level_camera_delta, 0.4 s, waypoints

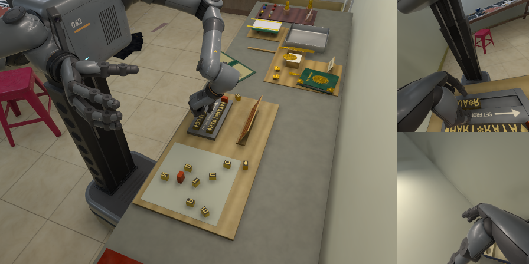R -150 327 421, 99 12 -11, -11 -4 -99, 96, tips 17 -13 122, 29 106 123, 6 107 125, -18 107 121. L -20 775 841, 12 97 22, 99 -12 0, 18, tips 17 -23 123, 26 -70 125, 6 -44 73, -13 -40 65. Camera 849, -3 73 69, 100 5 0

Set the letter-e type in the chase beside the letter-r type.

R500500500 L502499450502465501501t500499500i499500500m500500501r500500501
